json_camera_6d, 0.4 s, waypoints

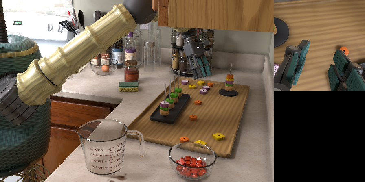R 298 -80 1493, 30 95 -6, -79 21 -58, 45. Base. Camera 1490, 0 -93 -36
{"arm": {"position": [0.298, -0.080, 1.493], "rotation": [0.540, -0.226, -0.811, -0.786, 0.210, -0.582], "gripper": 0.045}, "base": [0.000, 0.000, 0.000]}

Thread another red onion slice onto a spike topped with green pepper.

{"arm": {"position": [0.325, -0.050, 1.542], "rotation": [0.482, -0.220, -0.848, -0.831, 0.192, -0.522], "gripper": 0.045}, "base": [0.000, 0.000, 0.000]}
